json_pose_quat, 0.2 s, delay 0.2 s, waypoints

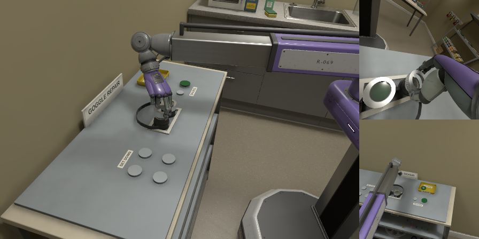R 733 -21 930, 0 0 -100, -55 83 0, 52, tips 15 14 122, 24 80 123, 6 81 123, -8 29 64, -17 31 56. Base. Camera 686 752 1467, -2 -80 -60, -100 -2 5
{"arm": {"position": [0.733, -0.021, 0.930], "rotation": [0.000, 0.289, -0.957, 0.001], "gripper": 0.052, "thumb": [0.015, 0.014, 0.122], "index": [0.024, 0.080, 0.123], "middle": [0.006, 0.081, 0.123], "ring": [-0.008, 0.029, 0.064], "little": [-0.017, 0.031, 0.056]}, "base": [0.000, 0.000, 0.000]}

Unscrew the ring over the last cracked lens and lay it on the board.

{"arm": {"position": [0.687, -0.008, 0.931], "rotation": [0.002, 0.019, -1.000, 0.002], "gripper": 0.037, "thumb": [0.016, 0.043, 0.114], "index": [0.021, 0.063, 0.121], "middle": [0.007, 0.065, 0.119], "ring": [-0.008, 0.028, 0.063], "little": [-0.017, 0.031, 0.058]}}
